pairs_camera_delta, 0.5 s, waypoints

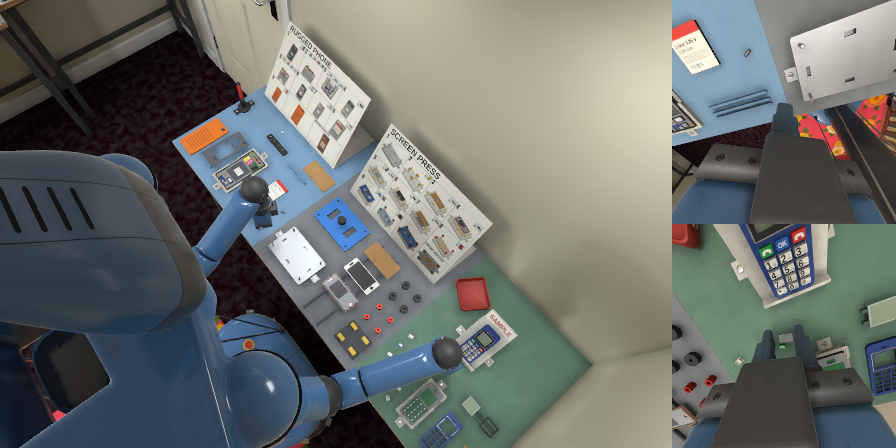R 310 381 1319, 19 31 93, 46 81 -36, 30. L -219 -1 1436, 0 40 92, 18 90 -40, 0. Base. Camera 1407, 0 -40 -92

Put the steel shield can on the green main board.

R: position x=-3 y=+12 z=+26 | L: position x=+0 y=+0 z=+0 rotation rx=-0.1 ry=+0.0 rz=-0.6 | base forward=+0 left=+0 turn_left=+0.0
